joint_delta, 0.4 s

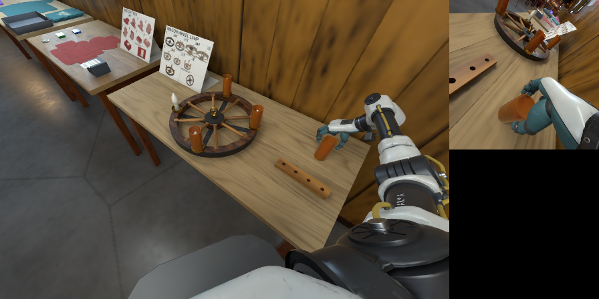R joints 25 58 48 85 -76 -72, 400 -630 899, 0 0 -100, 84 55 0, 63, tips 15 8 125, 24 86 126, 6 85 125, -10 40 66, -21 39 60. Torso joints 407. Base. Camera 67 -33 1503, 58 -21 -78, -34 -94 0

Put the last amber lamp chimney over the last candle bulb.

R500500500500500500488t500504500i500493500m500492500r500500500l500500500 B500500500
